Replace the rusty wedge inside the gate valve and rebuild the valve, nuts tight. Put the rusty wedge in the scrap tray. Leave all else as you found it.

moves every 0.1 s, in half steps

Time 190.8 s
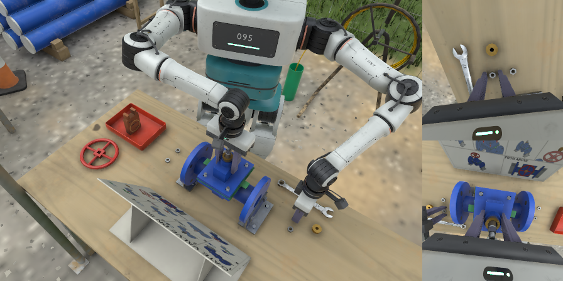C551 R515700382500600500418500558044e453625423 L578742362500600500440500420033e632639402

R500492502
hold
hold
R500500500500500498518 L500500502500500500468
hold
hold
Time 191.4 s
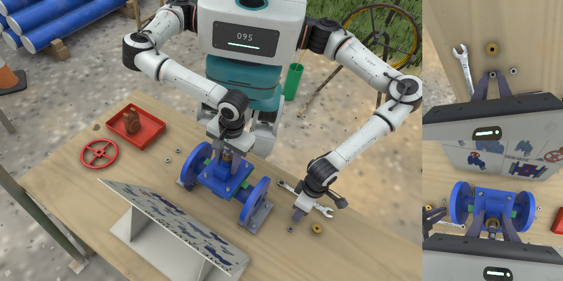C551 R515700382500600500418500558044e453625423 L578742362500600500440500420016e632639402

hold
R500500502
R500502502500500500500
R500482502 L500480500500498500500
R500448500 L496448502500494500500
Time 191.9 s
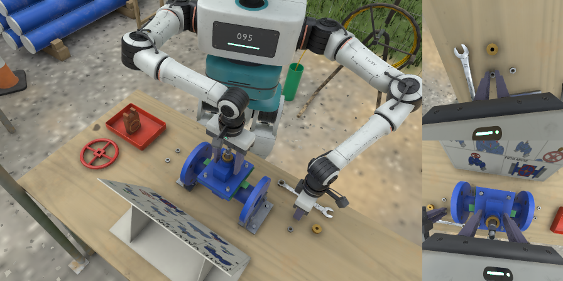C551 R516696382500600500418500558062e453625423 L578739362500600500441500419016e632638402

R498414502 L484418508500472500500
R496392504500502500500e504442514 L464400519500440500500
R486388516500506500470 L450392527500414500500
R469398535500510500500 L442394531502400500500e478446494
R447436555502516500500 L439400533502392500500
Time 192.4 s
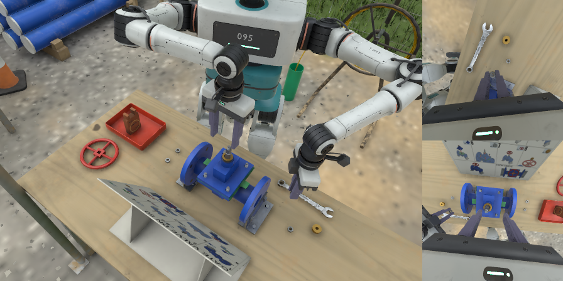C551 R511669387501600499422501562054e450611428 L567711368500600499507499400016e632626403

R431492571502522500500 L437408535502388500500
R427540577502524500500 L435424535500386500500
R431568573502522500500 L435442535500386500500e454452491
R435582569502520500500 L435456535502386500500e450454491
R437586567502520500500 L437468533502384502500e450462493
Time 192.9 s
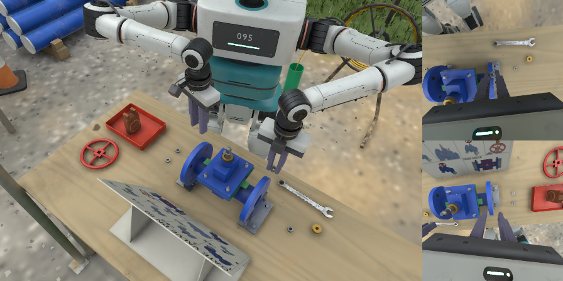C551 R492683407501600499436501577032e426614441 L549694378500600500591500458016e620613401

R441590563502520502500 L437476533500384502500e448466495
R447596557502518502500 L435480535500386500500e444464497
R453602551502516500500 L441488533500394500500e442468497
R459608543502512500500 L448504527500406500500e450476499
R465612539500510500500 L464510517500434502500
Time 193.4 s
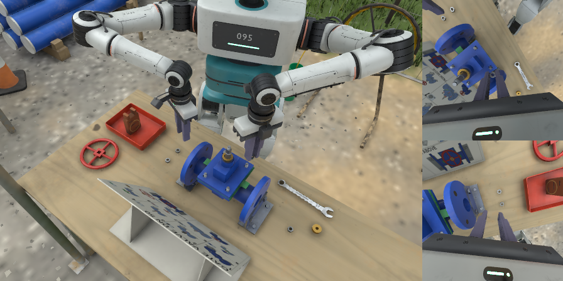C551 R478711421500600500449500586032e412627451 L533691387501600500586500551016e605605400

R467612537500512500500 L484506506500470502500
R471602532500510500500e480546522
R474586526500508502500e488538514
R482558518e492524508 L500500500
R492524508500502500500e498512506
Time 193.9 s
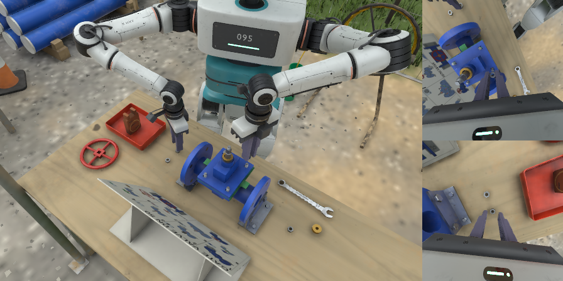C551 R472733428500600500455500589032e408639456 L532692387500600500582500557016e604604400

hold
hold
hold
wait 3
R500500498
hold
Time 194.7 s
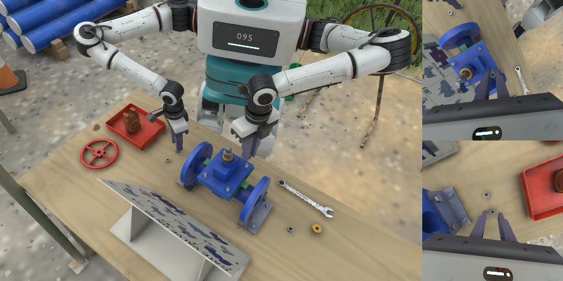C551 R472734428500600500455500589032e408639457 L532692387500600500582500557016e603604400

hold
hold
R500518502500496500500 L500520500
R500536502500492500500 L502542500
R500538500 L502546500
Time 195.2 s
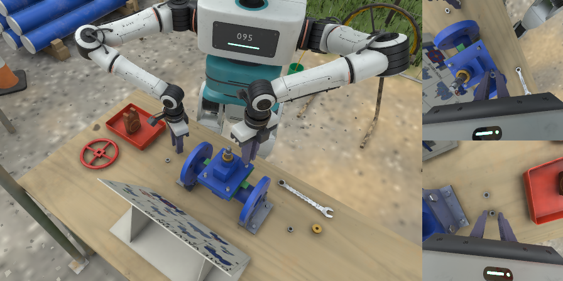C551 R472739428500600500452500588032e408641456 L532697387500600500582500557016e603606399

R500530500 L500536498
R500516500 L500528500
L498522500
L500514500
R500500500
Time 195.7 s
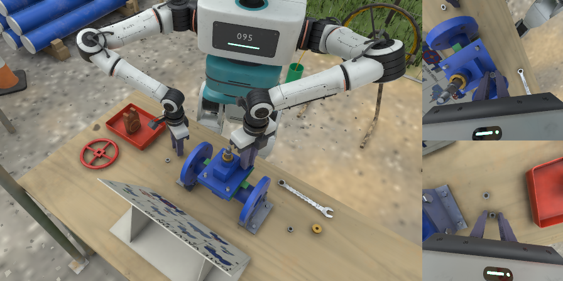C551 R472742428500600500452500588032e409643455 L532703387500600500582500557016e602609397

hold
hold
R500500500500500500468 L500502500500548500500
L500502500500598500500
L500502500500618500500
L500502500500620500500e506516496
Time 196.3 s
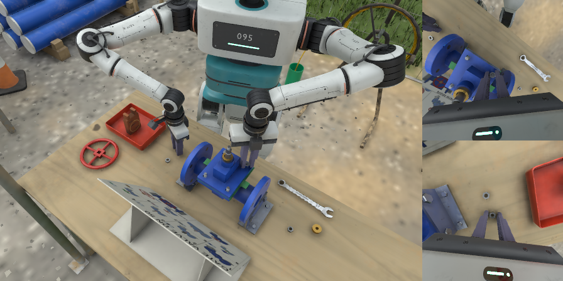C551 R472742428500600500452500588017e409643455 L532703387500600500600500502016e603613396

L500502500500620500500
L500502500500620500500
L500502500500620500500
L500502500500620500500
L500502500500620500500e502514496
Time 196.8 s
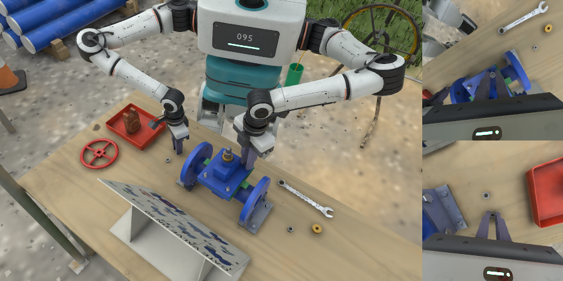C551 R472742428500600500452500588016e409644455 L532703387500600500555500417016e605618395

L502502500500620500500
L502502500500618500500
L502502500500618500500
L500502500500620500500e500510498
L500502500498620500500
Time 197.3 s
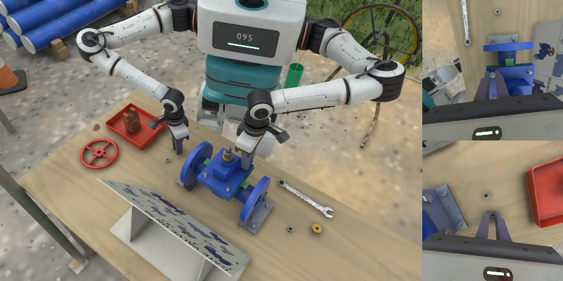C551 R472742428500600500452500588016e409643455 L532703387500600500440500420016e606621394

L502502500498620500500
L502502500500618500500
L502502500500618500500e500510498
L502502500500620500500
L502502500500620500500
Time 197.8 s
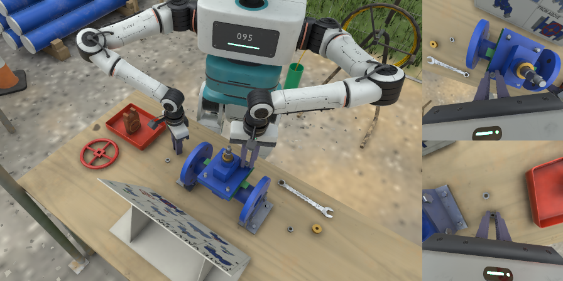C551 R472742428500600500452500588016e409643455 L532703387500600500402500520016e606624394

L502502500500618500500e498510498
L502502500500618500500
L502502500498610500500
L502502500498568500500
L500502500500524500500
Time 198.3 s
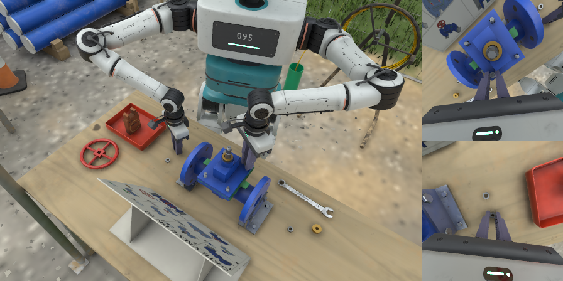C551 R472742428500600500452500588016e409643455 L532703387499600500460500592016e607627393

hold
hold
L502502500500500498510
L502502500500498498507
L502502500500498500500
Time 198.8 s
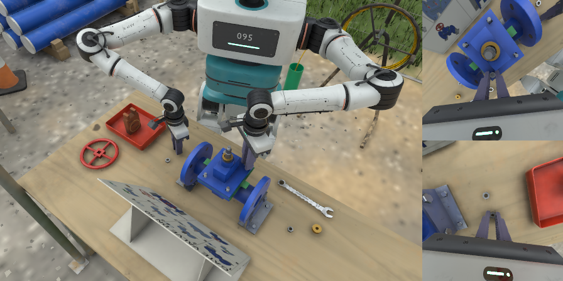C551 R472742428500600500452500588016e409643455 L532703387500600500462500593020e607627393

hold
R500494500500498500500 L500500500500496500500
R498468498500490500500 L500490500500480500500
R496442496500478500500 L504484500500458500500e500480504
R490434492500444500500e494452512 L504488500500424500500
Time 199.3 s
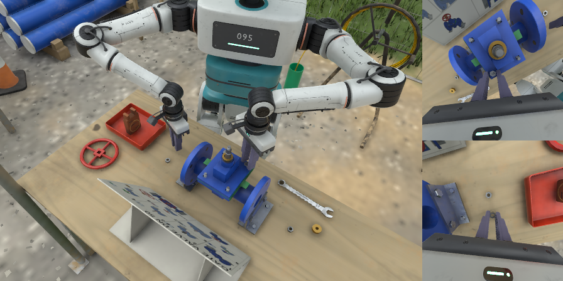C551 R471735428500600500445500583016e408640457 L533702387500600500448500585023e607625394

R486440486500412500500 L500494500500396500500
R482452482500398500500 L498498500500386500500
R482462484500394502500 L500500500500382500500
R482466484500392502500e498476510 L500500500500382500500
R482468482500392500500e496476512 L500502500500382500500e496490502
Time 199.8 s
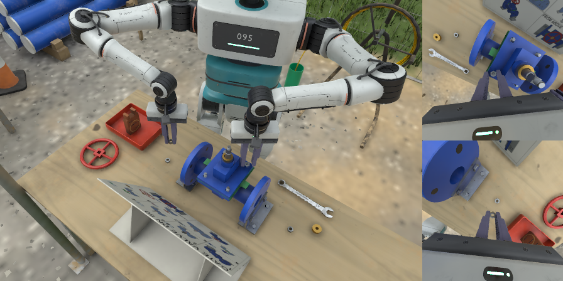C551 R467722424500600500400500506016e406630460 L533701387500600500400500497023e607623394

R482468482500394500500e494482514 L500500500500382500500
R482468484500394500500e496484512 L500498500500382502500
R484468484500392500500e496486512 L502502500500382502500
R484468482500392500500e498488510 L500500500500382500500
R482468482500392502500 L498498500500382500500e494482504
